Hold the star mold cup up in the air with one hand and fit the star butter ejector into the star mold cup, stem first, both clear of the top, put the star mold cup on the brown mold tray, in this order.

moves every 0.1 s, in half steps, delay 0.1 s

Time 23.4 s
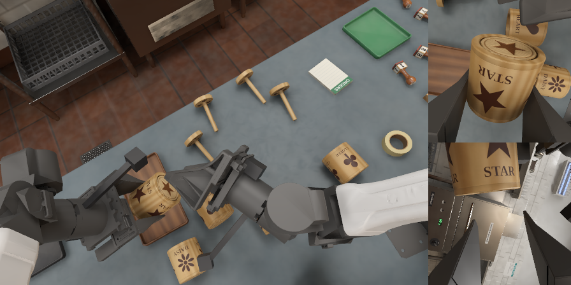C566 R468615289416501554470416456049 L458626278531592524548506412064

R506502493501460486491
R504504493503460486500
R506504493503460486491
R504502493504458484500
R504500491503458486490
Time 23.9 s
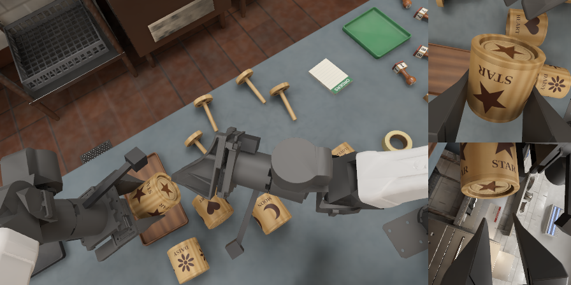C566 R469615288405509529476419446031 L458626278531592524548506412064

R504500491503458486500
R506500493503460486491
R506498493503460486500
R506500493503458486495
R508502494503458486500
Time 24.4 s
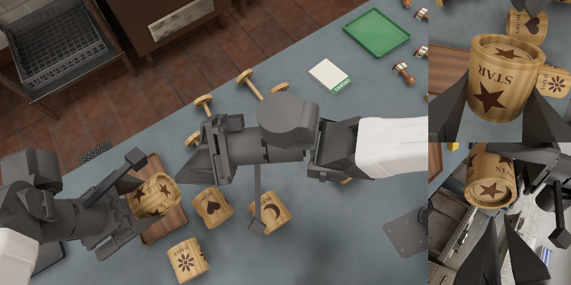C566 R470615286402520493488423437004 L458626278531592524548506412064

R508502494503462486495
R507500495502470490500
R504500499501480494500
R502500498501488496500
hold
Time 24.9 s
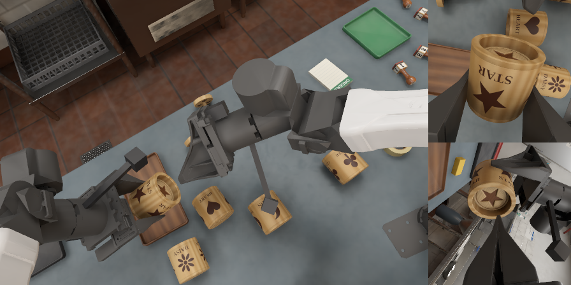C566 R471615285407527474497425434000 L458626278531592524548506412064

hold
hold
hold
hold
hold
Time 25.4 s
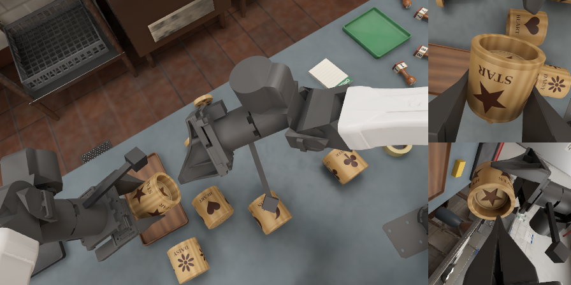C566 R471615285408528473497425434000 L458626278532592524548506412064

hold
hold
hold
hold
hold
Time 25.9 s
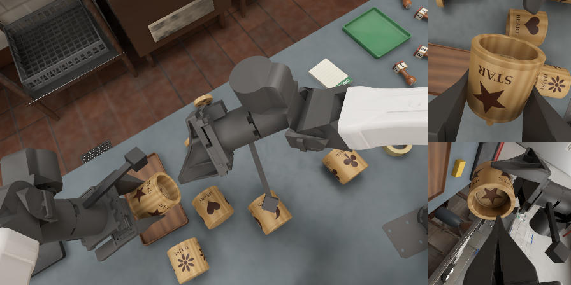C566 R471615285408528473497425434000 L458626278532592524548506412064

hold
hold
hold
hold
hold
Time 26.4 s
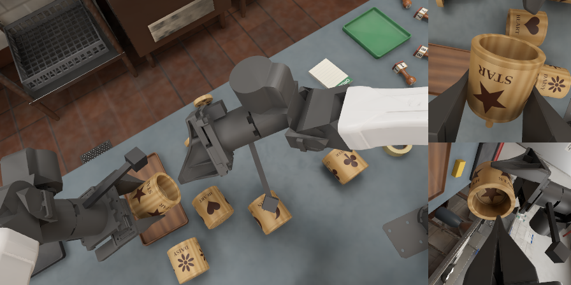C566 R471615285408528473497425434000 L458626278532592524548506412064

hold
R496508499500500502500
R493514496
R487520495500502502500
R481524494500504502500
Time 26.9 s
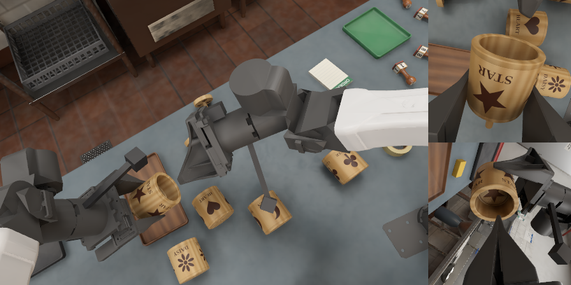C566 R470617285408527473498425434000 L458626278532592524548506412064

R476522488500502502500
R472520486
R471516485
R472512486
R476508488
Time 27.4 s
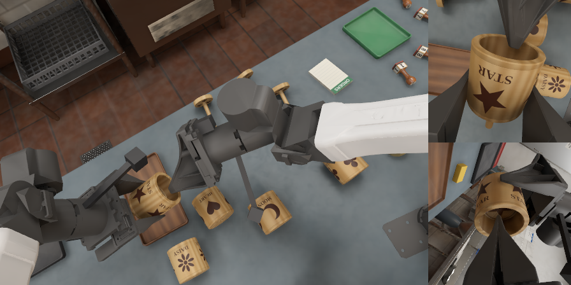C566 R465621282407526473498425434000 L458626278532592524548506412064

R481508492
hold
hold
hold
R495500497
R489500495500502502500
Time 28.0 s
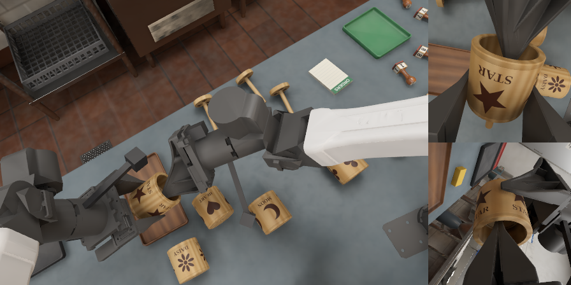C566 R462623280407526473498425434000 L458626278532592524548506412064

R485502493
R483504492500500502500
R482506490
R482508490
R482508490
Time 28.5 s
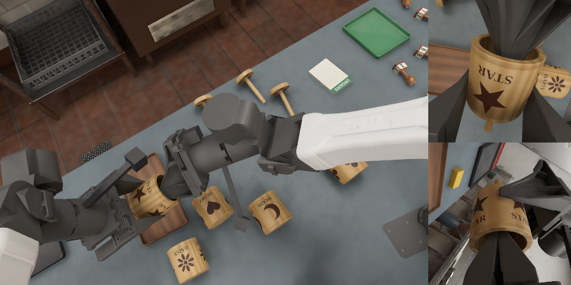C566 R459623279407525473498424435000 L458626278532592524548506412064

R482508490
R484508490
R488506491
hold
hold
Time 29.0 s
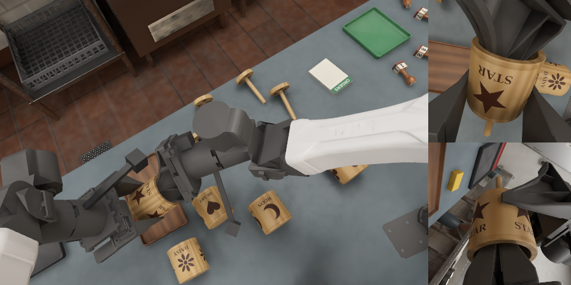C566 R455625277407525474498425434000 L457626277530593522548506412064

hold
R498500491498498502500
R499500487497498503500
R501498486495496503500
R501498488495496503500
R501498488
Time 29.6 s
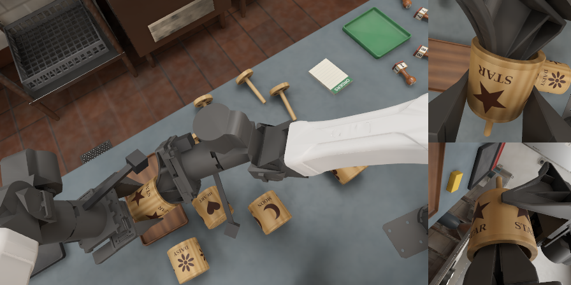C566 R455625277407524474499424435000 L457627277529593522547505412064

hold
hold
R508496494
R516492500
R535484510
R549478519 L508490512506500493500
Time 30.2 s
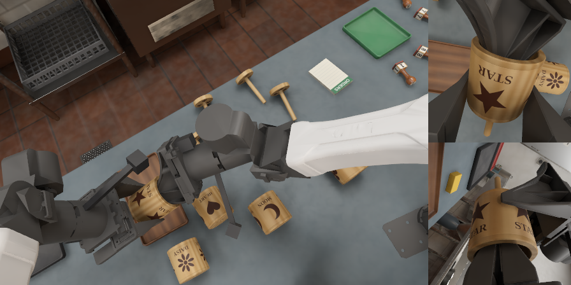C566 R456625277407523473499423436000 L457626276531593521547505412064

R560472526 L504494511505504497500
R566472533500498500528 L500498510504508499500
R576474536 L495506511505518503500
R582478537500500500540 L493512513505528507500
R586482538500500500540 L491516514504536511500
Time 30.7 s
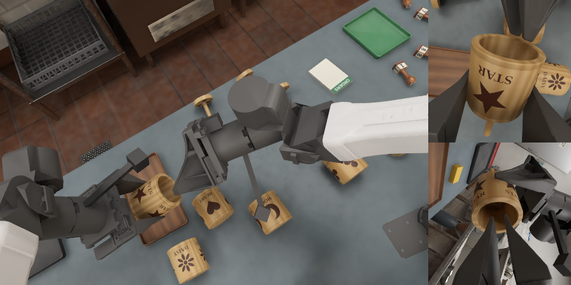C566 R472618284407523472501423436035 L457627278532592521540507409064

R582486537500500500533 L489516514503538513500
R567490529 L487518511503540515500
R547494519 L486518509503540515500
R527496508 L486518509503542513500
L486518509501542513500
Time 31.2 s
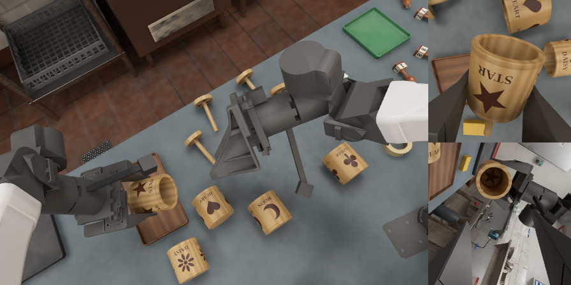C566 R486616291407523472501423436075 L454631281527595515513512401064

R504500501 L486518509501540515500
L485518511501540515500
L485518511501540515500
L486518509501540513500
L486518509503540513500
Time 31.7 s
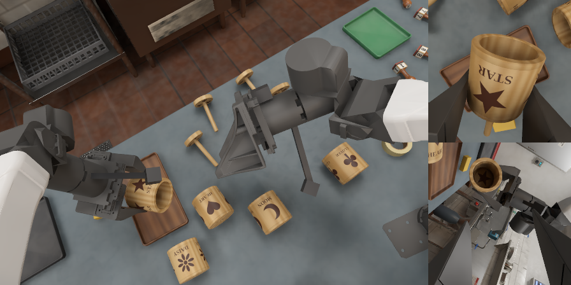C566 R488615291407523472501423436075 L451635283519598508479512403064

L486518509503540515500
L486520509503542515500
L486520509501542515500
L486520509501540515500
L487522511501538515500
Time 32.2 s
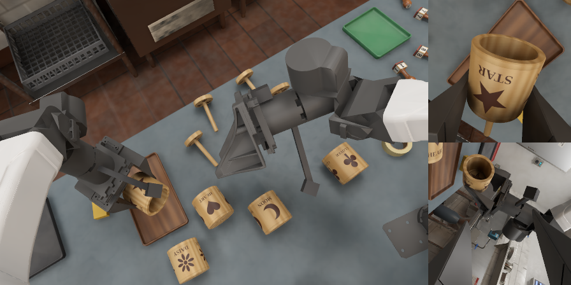C566 R488615291407523472501423436075 L447640285510599505447510416064

L490534508501536513500
L493546505502534511500
L496552501502526509500
L496552499501520506500
L498542500501510504500
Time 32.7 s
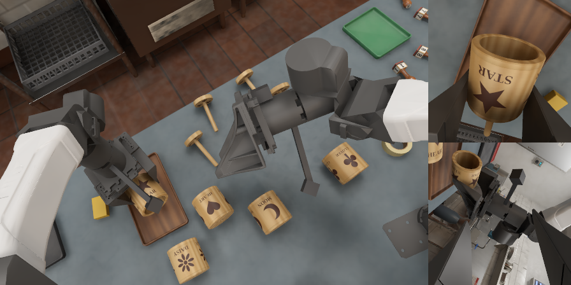C566 R488615291407523472501423436075 L445648287501600505426504433064

L498532498
L500520500
L500514500
hold
hold
L500508500500502500511
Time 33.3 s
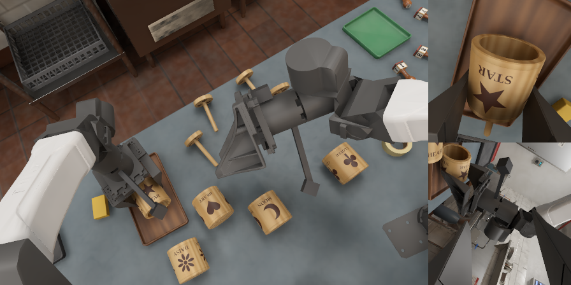C566 R488615291407523472501423436075 L445655287499600506423503436064

hold
hold
hold
L500502502
L500492502
L500478502
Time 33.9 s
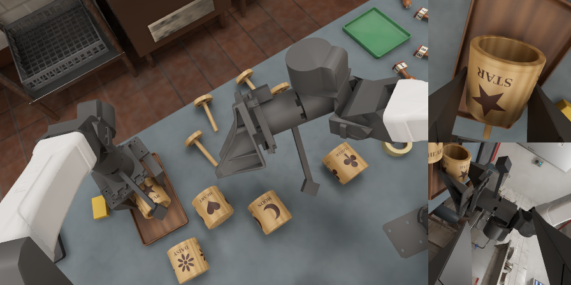C566 R488615291407523472501423436075 L445655287500600506423503437075

L500454498
L501432496
L501416496
L501408496
L501410496
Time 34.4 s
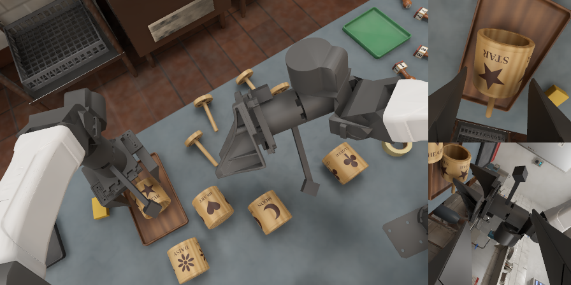C566 R488615291407523472501423436075 L445644287499600506423503437075

L501416494
L501434494
L501454496
L500476498
hold
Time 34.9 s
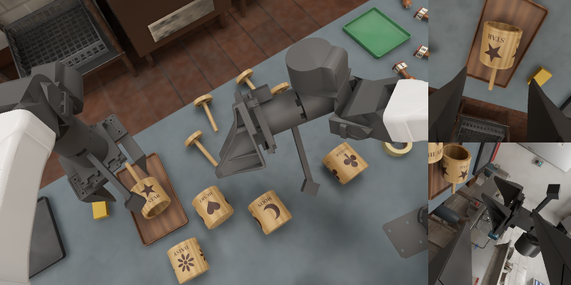C566 R488615291407523472501423436075 L445627286500600506423503437075

hold
hold
hold
hold
hold
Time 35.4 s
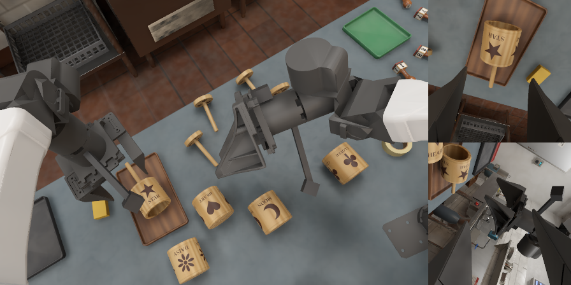C566 R488615291407523472501423436075 L445626286499600506423503437075

hold
hold
hold
hold
hold
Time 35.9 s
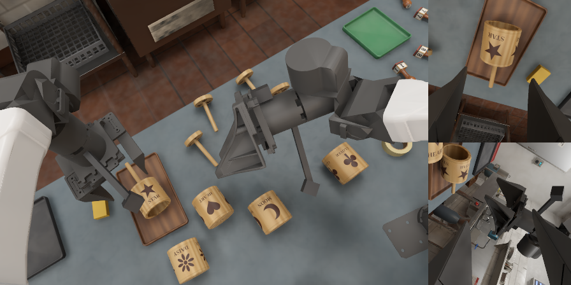C566 R488615291407523472501423436075 L445626286499600506423503437075

done
